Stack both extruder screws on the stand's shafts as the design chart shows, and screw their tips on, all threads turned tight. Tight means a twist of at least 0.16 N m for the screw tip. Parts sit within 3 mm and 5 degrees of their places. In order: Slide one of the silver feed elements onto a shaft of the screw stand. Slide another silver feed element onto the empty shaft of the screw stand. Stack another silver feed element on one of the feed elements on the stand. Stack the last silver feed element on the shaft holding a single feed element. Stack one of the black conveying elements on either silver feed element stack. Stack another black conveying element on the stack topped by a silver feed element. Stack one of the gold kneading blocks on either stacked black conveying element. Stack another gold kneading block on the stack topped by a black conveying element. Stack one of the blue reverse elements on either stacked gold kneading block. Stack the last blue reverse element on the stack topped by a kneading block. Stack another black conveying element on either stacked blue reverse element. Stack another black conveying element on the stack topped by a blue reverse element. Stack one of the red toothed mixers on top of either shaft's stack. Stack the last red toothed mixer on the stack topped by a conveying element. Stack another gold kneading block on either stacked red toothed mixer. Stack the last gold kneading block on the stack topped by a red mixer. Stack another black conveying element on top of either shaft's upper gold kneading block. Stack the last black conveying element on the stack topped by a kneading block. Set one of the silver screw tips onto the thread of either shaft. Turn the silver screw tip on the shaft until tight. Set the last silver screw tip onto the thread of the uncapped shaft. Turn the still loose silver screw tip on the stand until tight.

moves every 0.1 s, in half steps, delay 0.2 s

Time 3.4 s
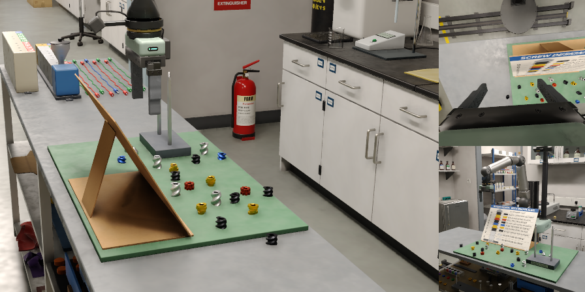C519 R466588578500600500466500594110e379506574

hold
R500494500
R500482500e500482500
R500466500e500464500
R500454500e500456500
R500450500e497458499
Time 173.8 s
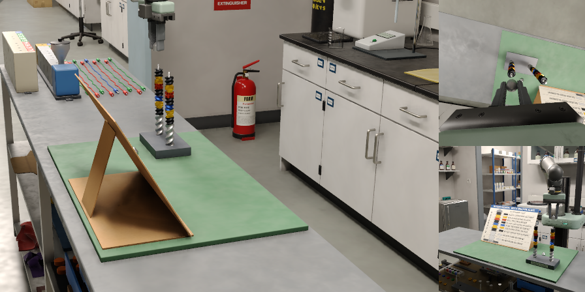C519 R460592741500600500565500424023e402519674

hold
R500518500
R498538501
R498542501
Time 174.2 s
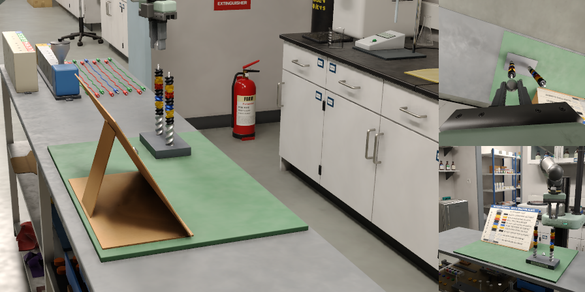C519 R461592741500600500566500425023e403520674

R500536500
R499526498
R499520498
R500516500
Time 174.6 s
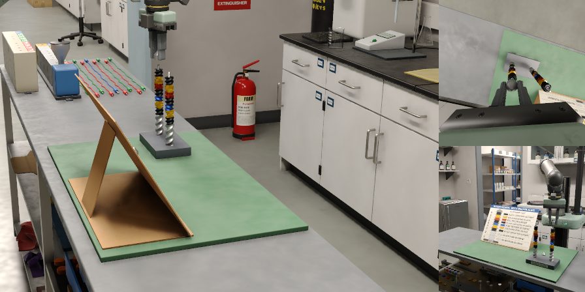C519 R460601741500600500566500425023e404522674

R502516499
R500510500
R500502500
hold
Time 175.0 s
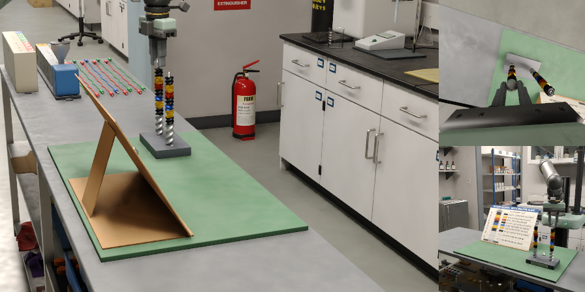C519 R460605741500600500566500425023e405522674

hold
R500500500502532499500
R500500500502566499500
R500500500500590500500
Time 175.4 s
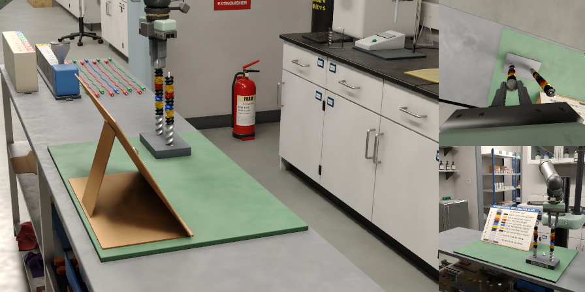C519 R460605741500600500558500419023e404522674

R500500500500606500500
R500500500500612500500
R500500500500612500500
R500500500500614500500
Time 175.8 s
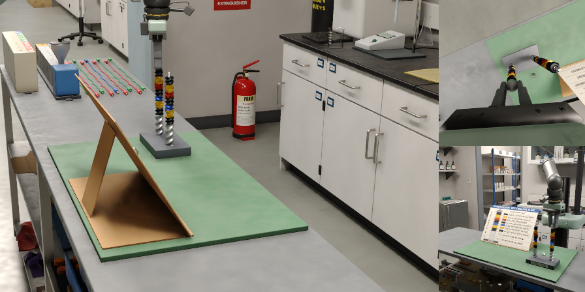C519 R460605741500600500486500401023e401520678

R500500500500614500500
R500500500500612500500
R500500500500612500500
R500500500500614500500
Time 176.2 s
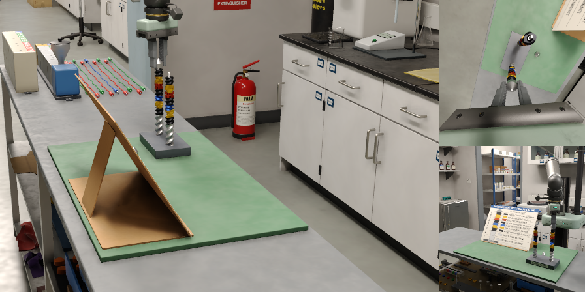C519 R460605742500600500422500437023e398519681

R499500498500614500500
R499500498500612500500
R499500498500612500500
R499500498500614500500e479500528
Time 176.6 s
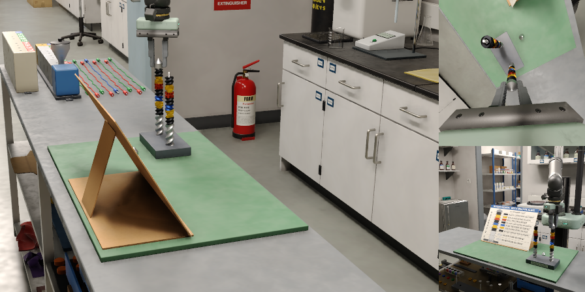C519 R461605742500600500404500528023e394519687

R499500498500614500500
R497500499500612500500
R497500499500612500500
R497500499500614500500
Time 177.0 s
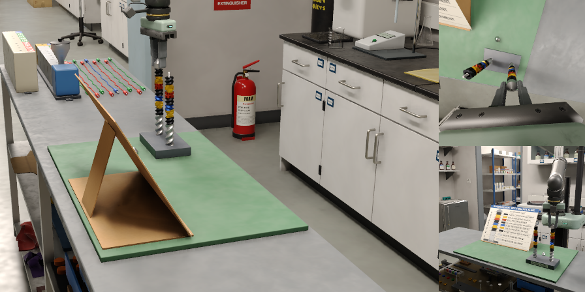C519 R461605741501600500458500591023e389519692

R497500499500614500500
R497500499500612500500
R497500499502612499500
R498500501502614499500
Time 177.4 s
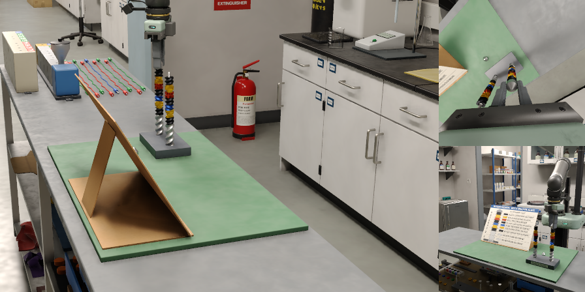C519 R461605741500600500531500595023e387520696

R498500501500614500500
R498500501500612500500
R498500501502612499500
R498500501502614499500
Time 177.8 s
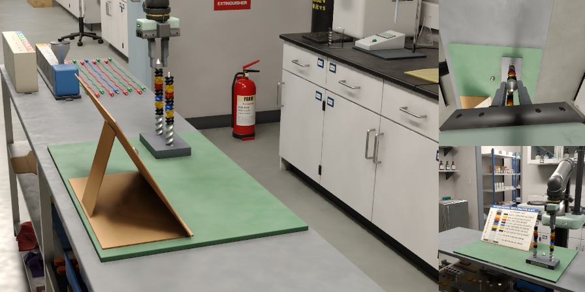C519 R461605741500600500596500528023e383522701

R498500501500614500500
R498500501500612500500
R498500501500610500500
R498500501500598500500e485518523
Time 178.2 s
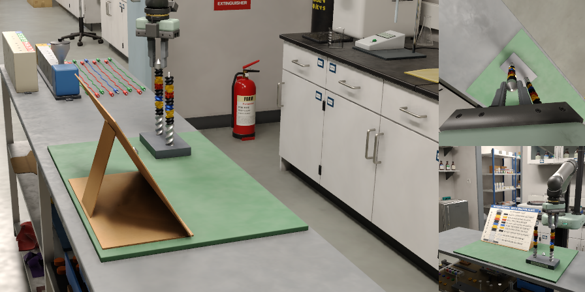C519 R460605741500600500584500446023e380524706

R501500502500578500500e486520525
R501500502500544500500
R500500500500516500500
hold
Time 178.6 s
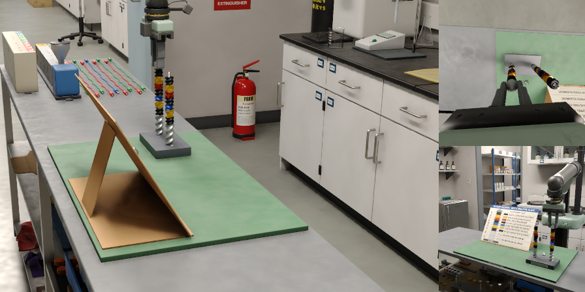C519 R460605741500600500542500409023e377527710

hold
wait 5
R500502500500500500512
hold
hold
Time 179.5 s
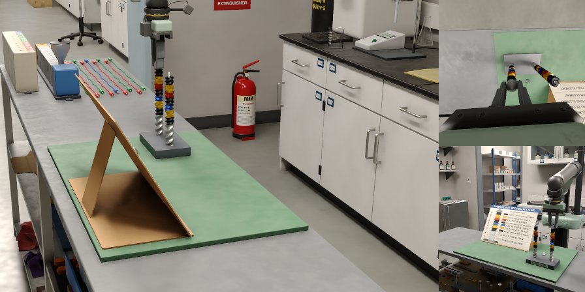C519 R460605741500600500540500409023e377527710

hold
R502500499500482500500
R502498499500452500500
R502498499500422500500
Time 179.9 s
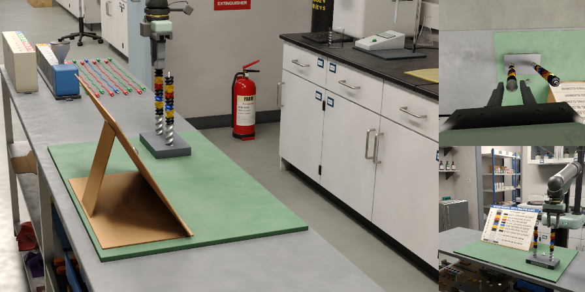C519 R460605741500600500542500409035e378527710

R500498500500400500500
R500498500500388500500e508488482
R500500500500384500500
R500500500500386500500
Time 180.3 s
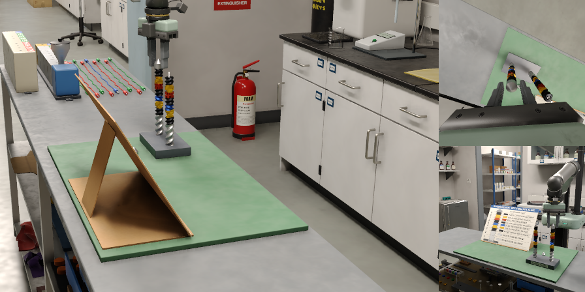C519 R461605741500600500587500452035e380524706

R500500500500386500500
R500500500500386500500
R500500500500386500500
R500500500500384500500
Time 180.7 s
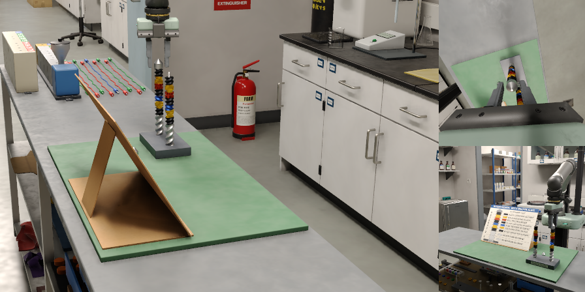C519 R460605741500600500593500536035e383522701

R500500500498384501500
R500500500500386500500
R500500500500386500500
R500500500500386500500
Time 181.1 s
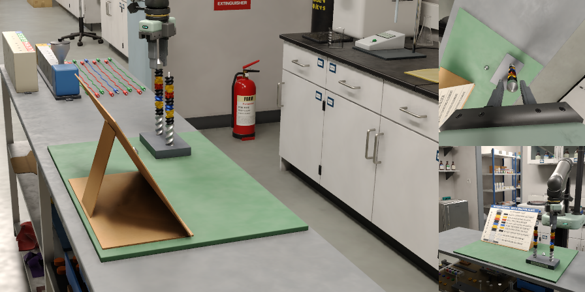C519 R461605741500600500533500595035e386520696

R500500500498386501500
R500500500498386501500
R500500500500386500500e513498484
R500500500500386500500
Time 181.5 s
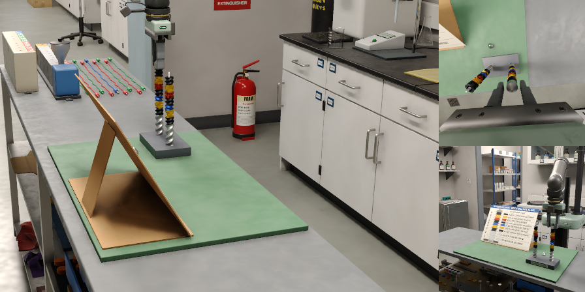C519 R461605741500600500459500591035e389519693

R500500500500384500500
R500500500500384500500
R500500500500386500500
R500500500500386500500
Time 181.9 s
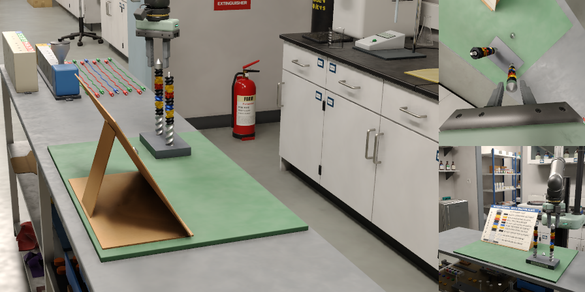C519 R461605741500600500401500516035e393519687

R500500500500386500500
R500500500500386500500
R500500500500386500500
R500500500500384500500
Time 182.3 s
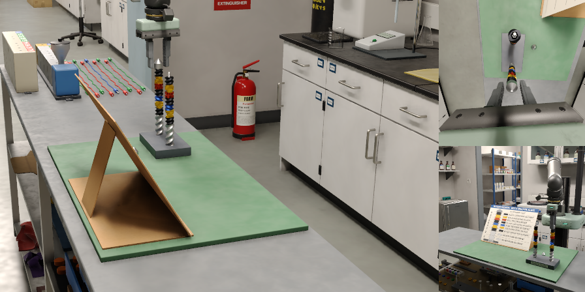C519 R461605741500600500424500435035e397519682

R500500500500384500500
R500500500500386500500
R500500500500386500500
R500500500500396500500
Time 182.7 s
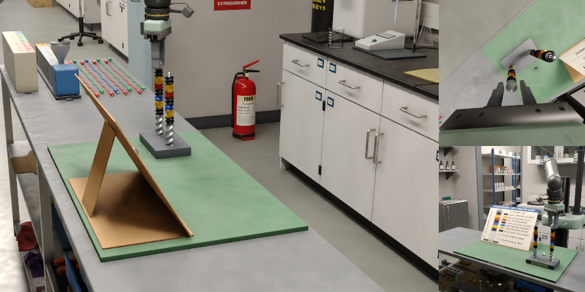C519 R461605741500600500501500400035e401521678

R500502500500414500500
R500502500500438500465e515508483
R500500500500468500500
R500500500500490500500
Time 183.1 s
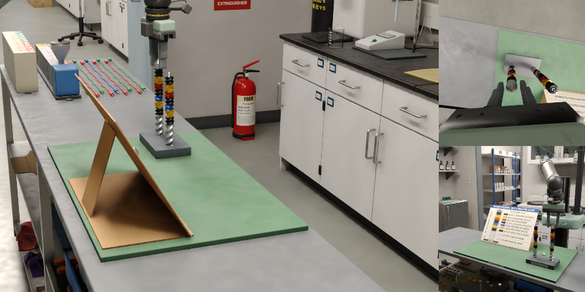C519 R461605741500600500566500425035e405523674

hold
hold
hold
R500500500500534500500
R500500500500568500500
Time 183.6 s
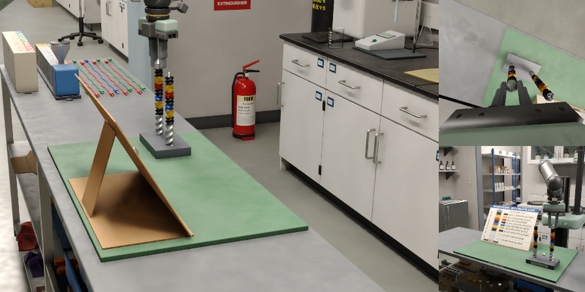C519 R461605741500600500573500431023e405523673

R500500500500592500500
R500500500500606500500
R499500498500614500500
R499500498500616500500
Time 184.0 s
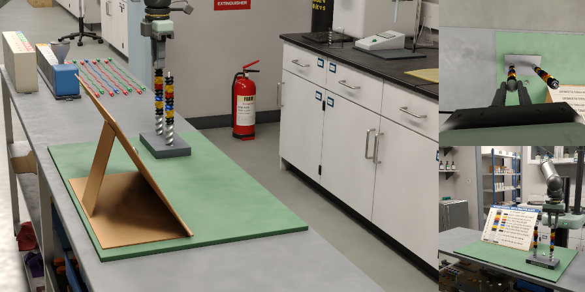C519 R461605741500600500527500404023e402521677

R499500498500614500500
R499500498500614500500
R499500498500616500500
R499500498500614500500
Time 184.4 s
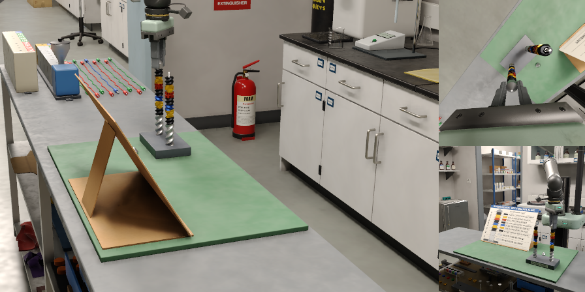C519 R461605741500600500444500417023e399519681

R499500498500614500500
R499500498500616500500
R499500498500616500500
R499500498500614500500
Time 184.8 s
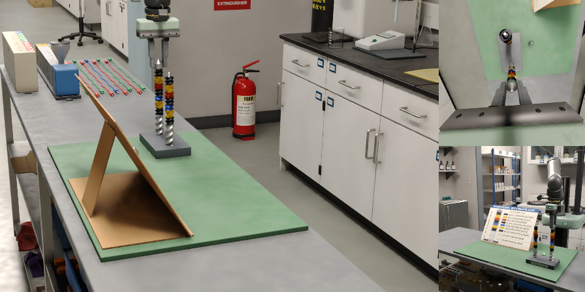C519 R461605741500600500401500490023e395519685

R499500498498614501500
R499500498498614501500
R499500498500614500500
R499500498500614500500
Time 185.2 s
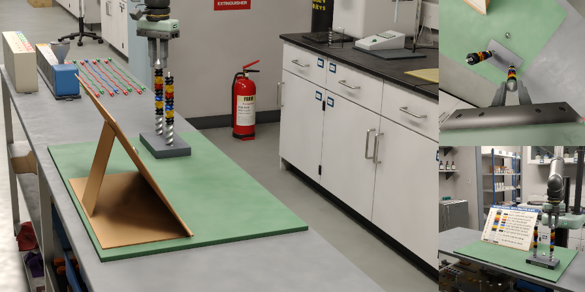C519 R461605741500600500428500569023e391519690

R499500498500616500500
R499500498500616500500
R499500498500616500500
R499500498500614500500
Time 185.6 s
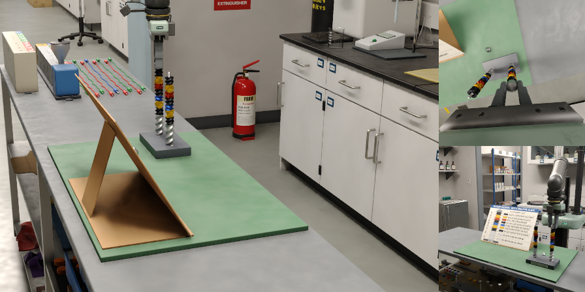C519 R461605741500600500507500600023e388519695

R499500498500614500500
R499500498500614500500
R499500498500614500500
R499500498500614500500
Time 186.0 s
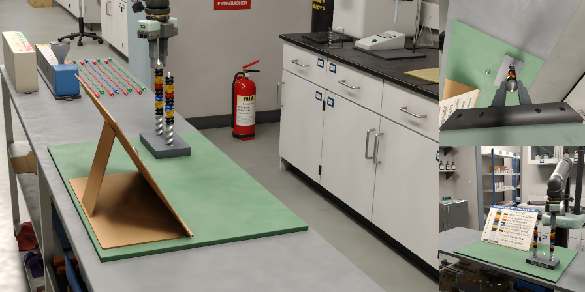C519 R461605741500600500581500559023e384521699

R499500498500614500500
R499500498500616500500
R499500498500616500500e483518528
R499500498500612500500
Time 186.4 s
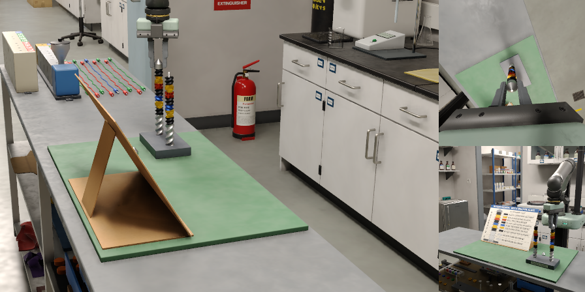C519 R461605741500600500597500477023e381523704

R499500498498598501500
R499500498498580501500e488518524
R499500498500546500500
hold
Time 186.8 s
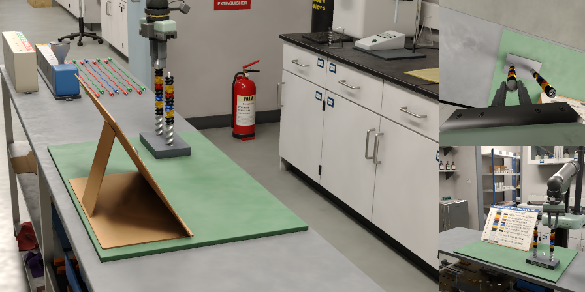C519 R461605741500600500552500415023e378527709

R499500498500502500500
hold
R499500498498500501512
hold
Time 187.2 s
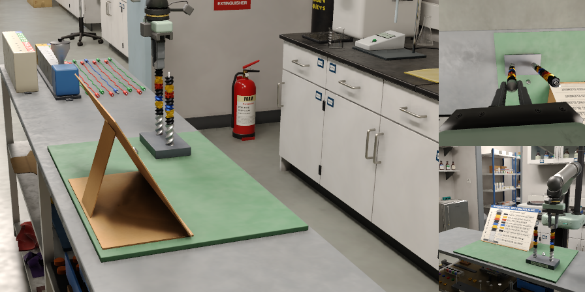C519 R461605741500600500540500408023e378527710

R500500500500498500500
hold
R500500500500494500500
R500500500500466500500
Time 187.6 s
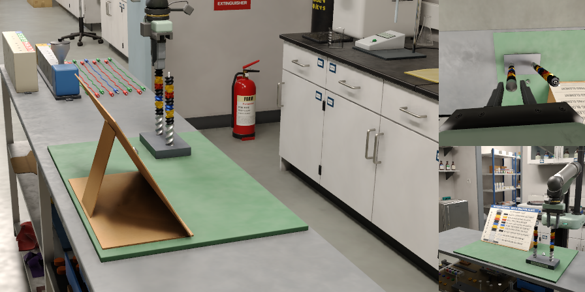C519 R461605741500600500540500408035e378527710

R500500500500436500500
R500500500500410500500e506492489
R500500500500392500500
R500500500500386500500
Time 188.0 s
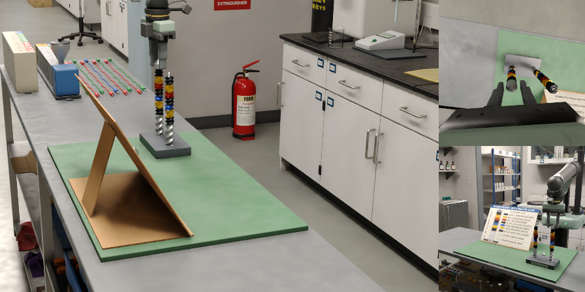C519 R461605741500600500568500427035e379526708

R500500500500386500500
R500500500500386500500
R500500500500386500500
R500500500500386500500
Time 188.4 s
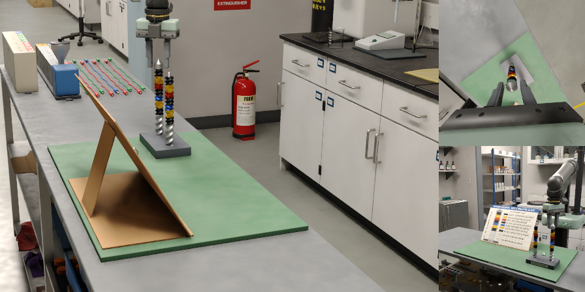C519 R460605741500600500600500504035e382523703

R500498500500384500500
R500500500500384500500
R500500500500386500500
R500500500500386500500
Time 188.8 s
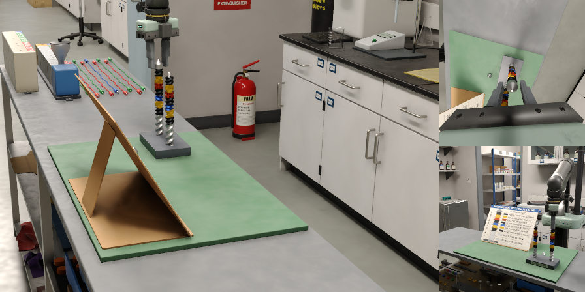C519 R461605741500600500569500572035e384521699

R500500500500386500500
R500500500500386500500
R500500500500386500500
R500500500500386500500e511498485
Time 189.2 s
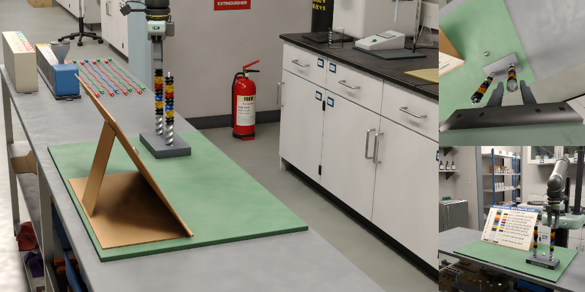C519 R461605741500600500479500598035e389519693

R500500500500386500500
R498500501500384500500
R501500497499384498500
R500500500499386498500
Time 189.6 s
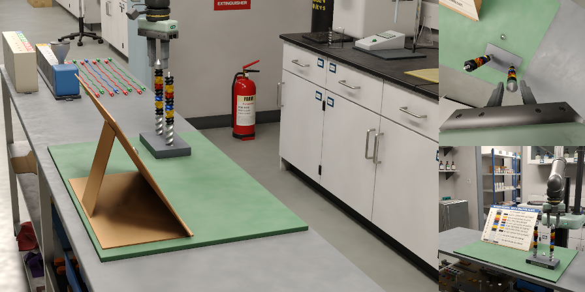C519 R460605741500600500412500547035e392519689

R501500502500386500500
R500500500498386501500
R499500498500386500500
R498500501500386500500
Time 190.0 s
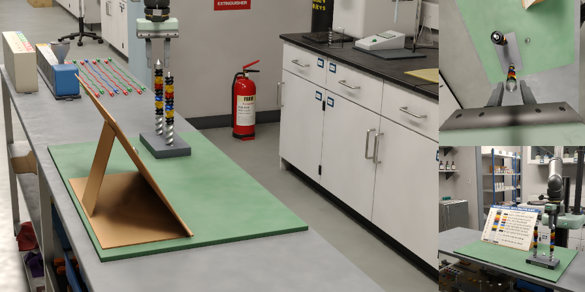C519 R461605741500600500407500463035e396519684

R502500499500386500500
R502500499500384500500
R500500500500384500500
R498500501500386500500
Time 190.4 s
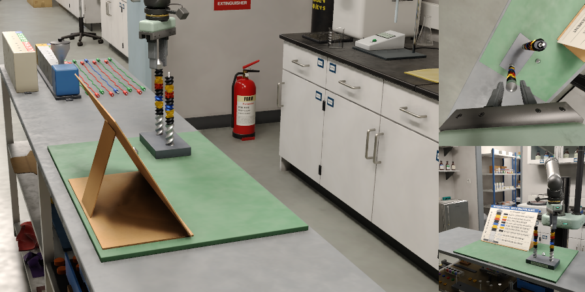C519 R461605741500600500458500409035e399520680

R500500500500390500500
R500502500500406500500
R500502500500424500465
R500500500500450500500e515510483
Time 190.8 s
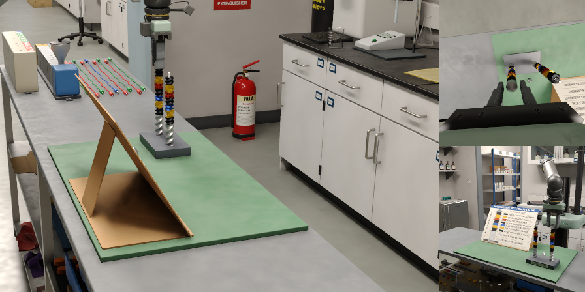C519 R461605741500600500550500413035e404522675

hold
hold
hold
R500498500500500500500
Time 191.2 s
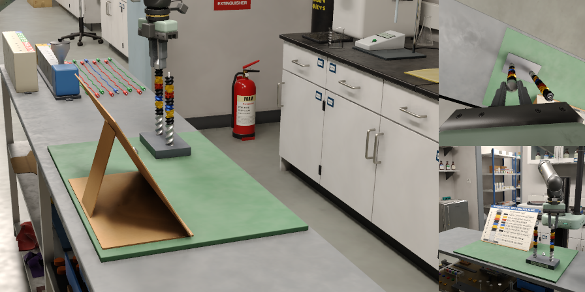C519 R461605741500600500573500432023e406523673

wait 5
R500496500
hold
hold
R500496500500532500500
R500496500500568500500
R500496500500594500500
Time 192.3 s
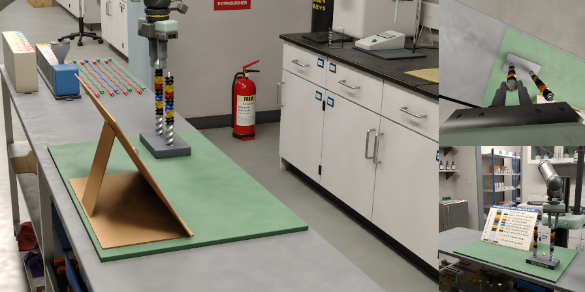C519 R461605741500600500566500425023e405523674

R500496500500606500500
R500496500500612500500
R500496500500616500500
R500496500500616500500
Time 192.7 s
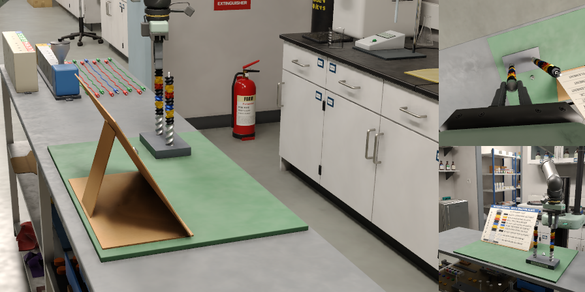C519 R460605741500600500495500400023e402521677

R500496500500614500500
R500496500500614500500
R499496498500614500500
R499496498500614500500
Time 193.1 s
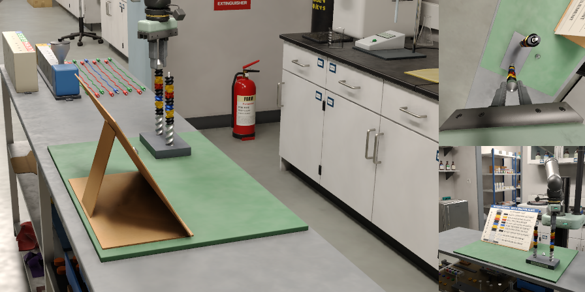C519 R461605741500600500420500439023e398520682

R499496498500616500500
R499496498498616501500
R499496498498614501500
R499496498500614500500
